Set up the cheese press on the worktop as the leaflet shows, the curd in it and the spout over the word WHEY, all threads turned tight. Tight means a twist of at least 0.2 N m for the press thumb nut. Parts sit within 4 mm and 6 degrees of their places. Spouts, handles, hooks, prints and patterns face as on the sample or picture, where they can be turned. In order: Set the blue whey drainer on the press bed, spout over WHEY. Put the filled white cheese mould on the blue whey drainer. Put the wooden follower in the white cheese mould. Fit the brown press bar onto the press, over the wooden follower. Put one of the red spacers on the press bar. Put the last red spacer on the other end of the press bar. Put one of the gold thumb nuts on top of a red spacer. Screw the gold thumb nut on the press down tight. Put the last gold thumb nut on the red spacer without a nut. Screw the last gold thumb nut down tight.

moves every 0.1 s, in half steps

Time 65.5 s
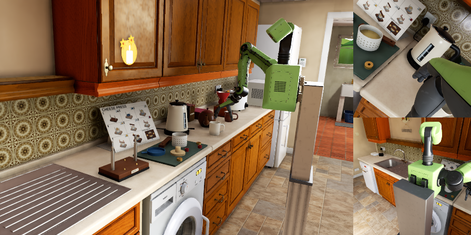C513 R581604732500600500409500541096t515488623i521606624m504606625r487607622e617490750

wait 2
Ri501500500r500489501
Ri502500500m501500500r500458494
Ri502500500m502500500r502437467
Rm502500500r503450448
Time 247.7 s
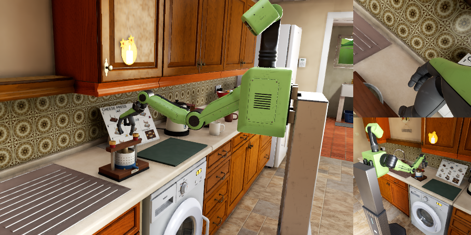C513 R437602615500600501407500537042t520521624i524578626m507578625r490540566e526574583

R542502520502508501500t494497501
R543504499t494493501
R537504480500498500500t496491501
R524502464499494497500t499490501
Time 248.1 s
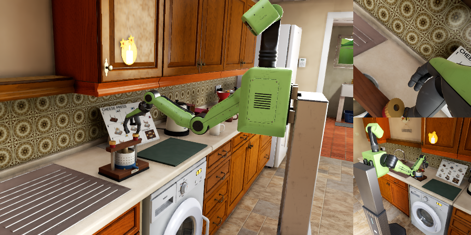C513 R444602616500600501408499540044t512519624i524578626m507578625r490540566e531581583

R510500457501490498500t501493500
R490500458500488500500t503496500
R476502468500490500500
R466500483500492500500t503501500
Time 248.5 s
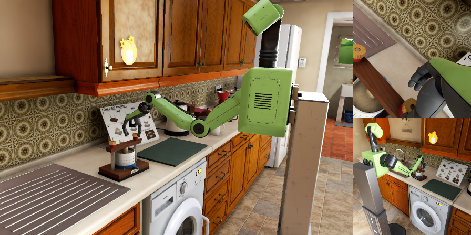C513 R443603608500600501405500533053t513510624i524578626m507578625r490540566e530582579

R462500499t503504500
R464500517500502500500t502506500
R472500530500506500500t500509500
R488500545500510500500t497511500
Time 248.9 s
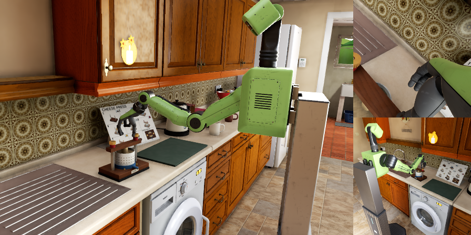C513 R437603610501600501405501533053t521510624i524578626m507578625r490540566e526575581

R507502550502512501500t493510500
R530502541502510501500t490506500
R543502522500508500500t490500500
R545504499t493496500
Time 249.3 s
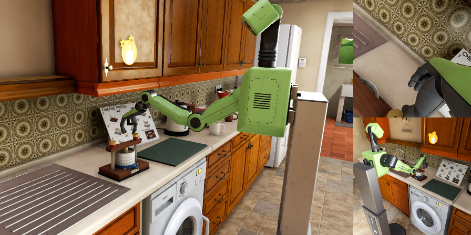C513 R441603617501600501408500540040t514524624i524578626m507578625r490540566e528577584

R535502479500500500500t496494500
R519500465500494500500t499494500
R506500460500490500500t502494500
R490500462500488500500t505496500
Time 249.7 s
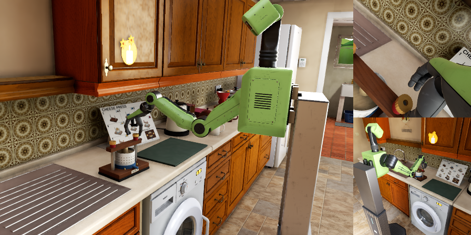C513 R446603612500600501407500537048t507515624i524578626m507578625r490540566e532583581

R476500468500488500500t507498501
R465500481500492500500t507501501
R459500496500496500500t507505500
R461500518500502500500t504506500
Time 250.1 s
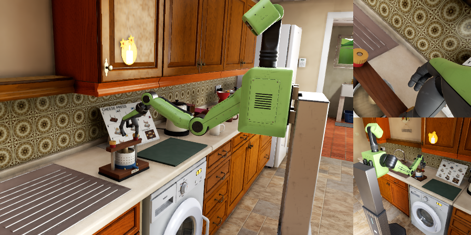C513 R440603607500600501405500531053t517510625i524578626m507578625r490540566e528579579

R471500532500506500500t501507500
R493500542500510500500
R511500545500512500500t496504500
R529502536502510501500t494500500
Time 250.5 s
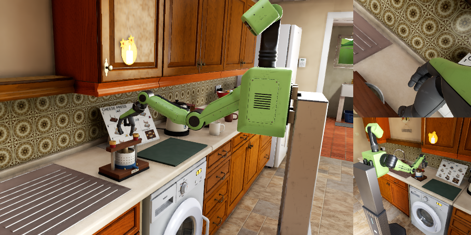C513 R437603614501600501407500537042t521521624i524578626m507578625r490540566e526574583

R543502522502508501500t493497500
R550504503500506500500t493493500
R549504484t496490500
R535502462500494500500t499490500
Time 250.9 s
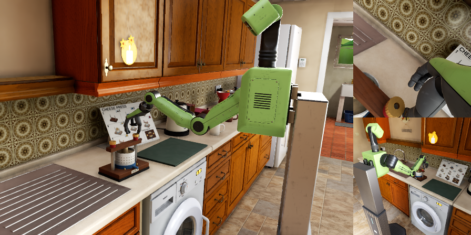C513 R445603617500600501409500541045t513518624i524578626m507578625r490540566e532581584

R520500452501488498500
R507500464t502499500
Rt502502501
R500500500500500500500
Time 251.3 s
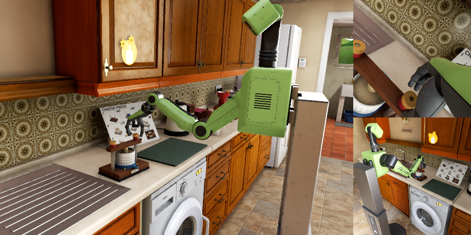C513 R448603610501600501407500536049t514514624i524578626m507578625r490540566e534585580

Rt501501500
hold
R499500497
R496498499
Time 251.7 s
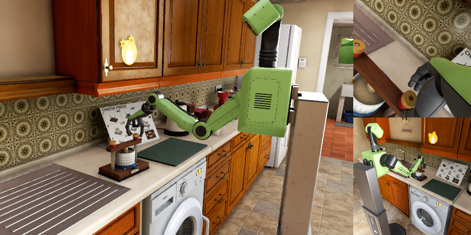C513 R448603610500600501407500536048t515515624i524578626m507578625r490540566e534585580

R494498500
R481498489500494500500
R466500477500490500500
R458500482500492500500
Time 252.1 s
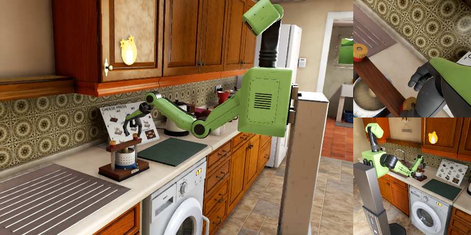C513 R444603608500600501405500532048t515515624i524578626m507578625r490540566e531582579

R455500501
R463500520500502500500t500502500
R474500535500506500500t499504500
R492500544500510500500
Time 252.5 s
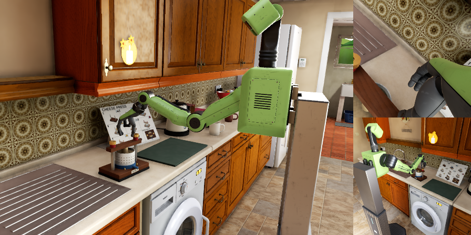C513 R436603610501600501406501533049t520514624i524578626m507578625r490540566e526575581

R511500547502512501500t494503500
R529502536502510501500t492500500
R544504520500508500500t492497500
R545504499500504500500t494494500
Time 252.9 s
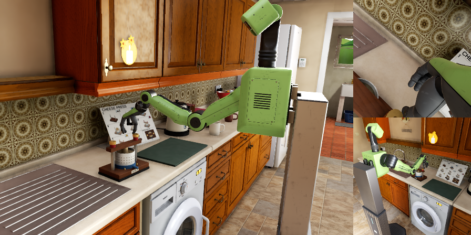C513 R440603618501600501408500540042t513521624i524578626m507578625r490540566e528577584

R537502480500498500500t498494501
R521500465500494500500t501496501
R506500460500490500500t503497500
R490502462500488500500t504500500
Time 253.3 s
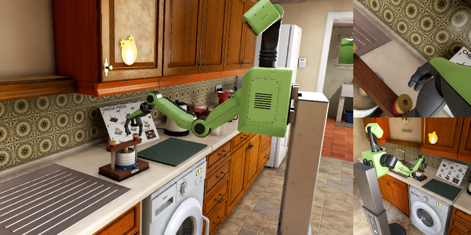C513 R446603612500600501407500537049t511514625i524578626m507578625r490540566e532583581

R475500469500488500500t505501500
R466500483t504503500
R461498496500496500500t504506500
R462500516500502500500t502508500
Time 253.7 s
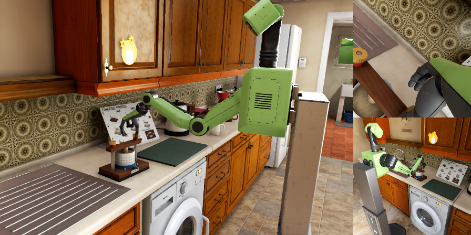C513 R440603608500600501405500531053t517510625i524578626m507578625r490540566e528579579

R469500531500506500500t500509499
R488500545500510500500t498509499
R508500548500512500500t495506499
R529502536500510500500t495501500
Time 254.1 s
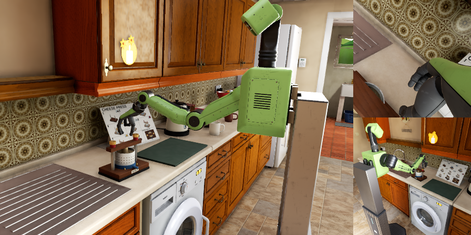C513 R437603615501600501407500537041t519522624i524578626m507578625r490540566e526574583

R541502522502508501500t495497500
R542502501t496494501
R537502482500500500500t497491501
R523502466500494500500t500490501
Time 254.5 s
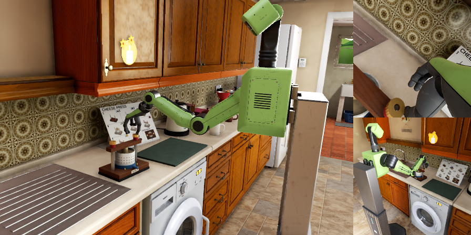C513 R444603616500600501408500540041t511522623i524578626m507578625r490540566e531581583

R509502459500490500500t502490501
R492500459500488500500t505493501
R476498466498490499500t506497501
R465500481498492499500t504500500
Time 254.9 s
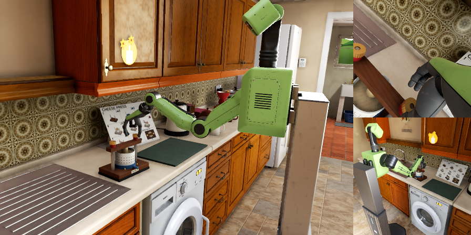C513 R444603608500600501406500533052t514511625i524578626m507578625r490540566e531582579

R460500498t503502500
R466500517500502500500t502504500
R474500531500506500500t500506500
R491500541502510501500t497507500
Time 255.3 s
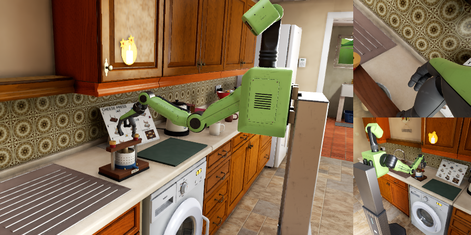C513 R437603610501600500406501533053t522510625i524578626m507578625r490540566e526575581

R508500548502512501500t493507499
R528502540502510501500t490504499
R542502524500508500500t490500499
R545504499t492497500
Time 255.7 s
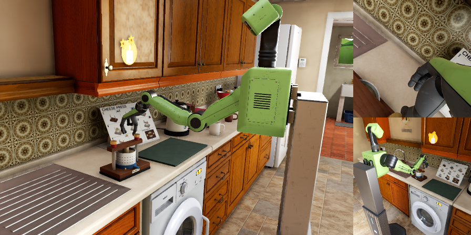C513 R441603618500600501408500540040t516523623i524578626m507578625r490540566e529577584

R537502480500498500500t495493501
R523502461500494500500t499491501
R510502455500490500500t503490502
R491502454498488499500t508492502
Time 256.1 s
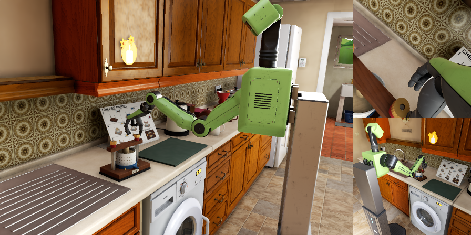C513 R446603613500600501407499537047t505516623i524578626m507578625r490540566e532583581

R477502464499488497500t510496501
R466502477500492500500t512499501
R460502492t513503501
R460502509499502502500t516506501
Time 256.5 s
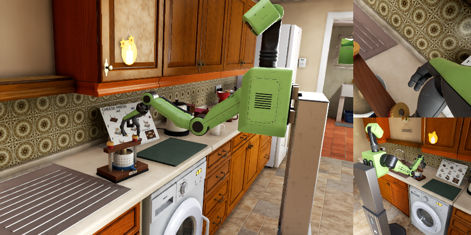C513 R440603609500600502405500531057t504506623i524578626m507578625r490540566e528579580

R466502522500506500500t518510501
R486502533500512500500t519511500
R506502536500514500500t516510500
R525502531499512502500t511508499
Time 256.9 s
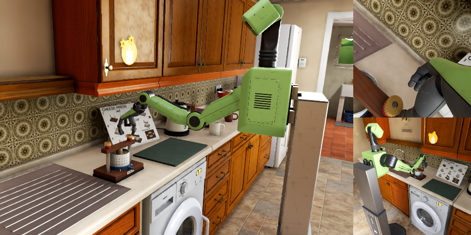C513 R437603615501600501407500536048t521515624i524578626m507578625r490540566e526575583

R537500520499510502500t505505500
R543500505500506500500t496501500
R540500489t491497501
R531500469500496500500t491496500
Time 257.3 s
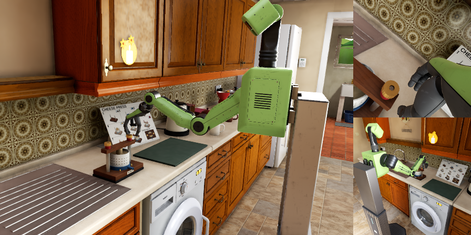C513 R445603616500600501408500540044t521519624i524578626m507578625r490540566e532581583

R522500457500490500500
R510500467
hold
R499500497
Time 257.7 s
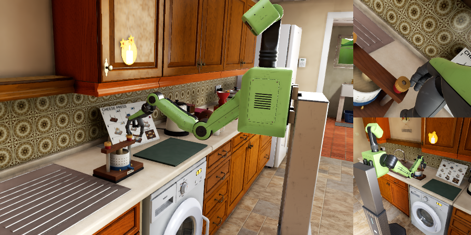C513 R448603610500600501407499536048t516516624i523579626m507578625r490540566e534585580

hold
Ri501499499
hold
R499500497
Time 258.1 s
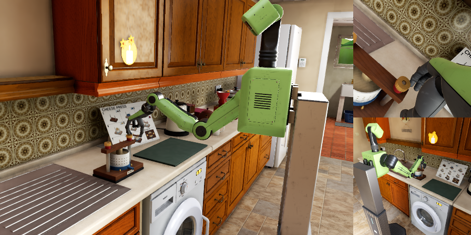C513 R448603610500600501407500536047t516516624i524579625m507578625r490540566e534585580

R499500497i501498500
hold
hold
R500484496
R500468496
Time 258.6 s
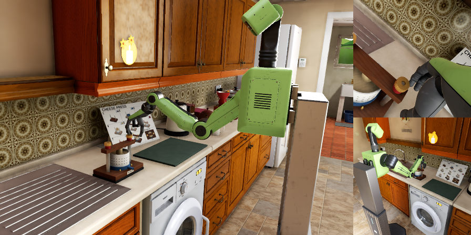C513 R448602610500600501407500536047t516516624i524579625m507578625r490540566e533585580

R500450496500498500500
R500446496
R501464498i499500500
R500486500i499501500
